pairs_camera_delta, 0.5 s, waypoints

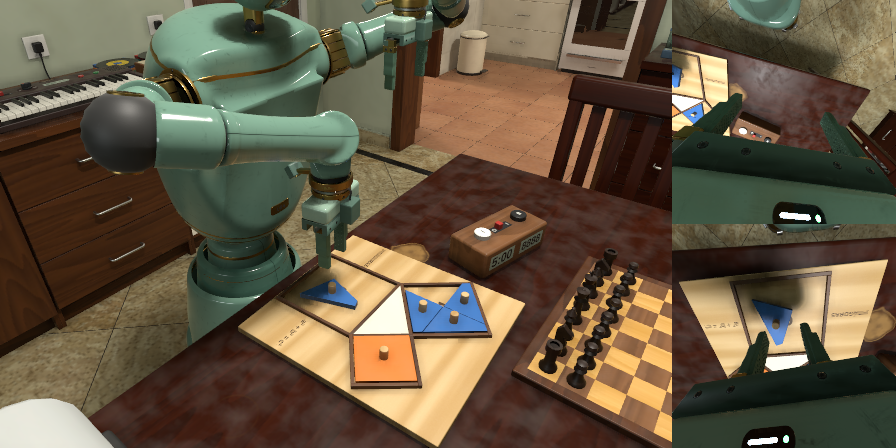R -6 49 840, 2 84 54, 48 -48 73, 45. L 144 -307 1012, 1 84 54, 61 -43 66, 110. Base. Camera 592, -1 -84 -54

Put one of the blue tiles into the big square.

R: position x=-2 y=+33 z=+2 rotation rx=-0.5 ry=-0.8 rz=-0.6 | L: position x=+0 y=+0 z=+0 | base forward=+0 left=+0 turn_left=+0.0
